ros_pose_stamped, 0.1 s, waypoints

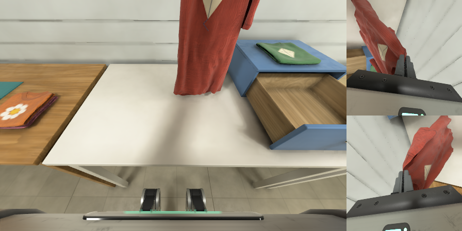R 573 -206 1277, 68 18 -71, -73 19 -66, 2. L 575 -42 1275, 68 -20 -71, 73 17 66, 3. Base. Head 0 52. Camera 116 0 1205, 62 0 -78, 0 -100 0
right_pose: {position: {x: 0.5734, y: -0.2063, z: 1.2769}, orientation: {x: -0.613, y: 0.691, z: -0.173, w: 0.342}}
right_gripper: {position: 0.0022}
left_pose: {position: {x: 0.5753, y: -0.0423, z: 1.2750}, orientation: {x: 0.623, y: 0.682, z: 0.168, w: 0.344}}
left_gripper: {position: 0.0034}
base: {forward: 0.0000, left: 0.0000, turn_left: 0.000}
head: {pan: 0.001, tilt: 0.900}

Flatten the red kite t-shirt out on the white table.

right_pose: {position: {x: 0.5734, y: -0.2062, z: 1.2774}, orientation: {x: -0.612, y: 0.691, z: -0.174, w: 0.343}}
right_gripper: {position: 0.0016}
left_pose: {position: {x: 0.5755, y: -0.0424, z: 1.2741}, orientation: {x: 0.622, y: 0.682, z: 0.169, w: 0.345}}
left_gripper: {position: 0.0016}
head: {pan: -0.002, tilt: 0.897}
